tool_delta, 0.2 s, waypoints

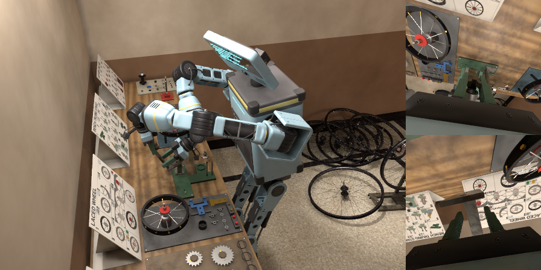R -197 981 1179, -81 55 -20, 24 0 -97, 48. L -236 905 1170, 22 98 5, -24 0 97, 24. Base. Camera 1166, -1 58 82, 100 1 0

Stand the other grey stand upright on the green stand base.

R501500488 L499500498500499500476
